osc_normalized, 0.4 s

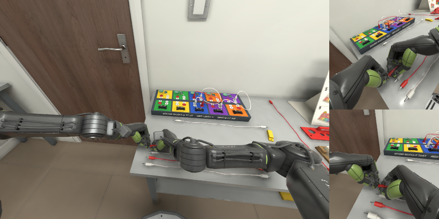R 379 81 14, 2 63 -78, 100 -6 -2, 0, tips 16 36 124, 16 57 125, 7 44 65, -10 41 58, -22 41 52. L 382 110 15, -15 -39 -91, -93 37 -1, 0, tips 15 -41 125, 17 -52 126, 6 -43 69, -10 -41 61, -21 -40 55. Base. Head 6 42. Camera 104 10 468, 74 7 -67, 10 -100 0

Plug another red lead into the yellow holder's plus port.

[0.001, -0.004, 0.108, 0.000, 0.000, 0.000, 1.00, -0.002, 0.021, -0.008, 0.003, -0.025, -0.007, 0.000, 0.002, -0.007, 0.000, 0.007, -0.006, 0.000, 0.000, 0.000, 0.064, 0.201, 0.241, 0.000, 0.001, 0.007, 1.00, 0.009, -0.074, -0.033, 0.014, 0.070, -0.031, 0.000, -0.003, -0.019, 0.000, -0.006, -0.014, -0.002, -0.006, -0.009, 0.000, 0.000, 0.000, 0.000, 0.000]
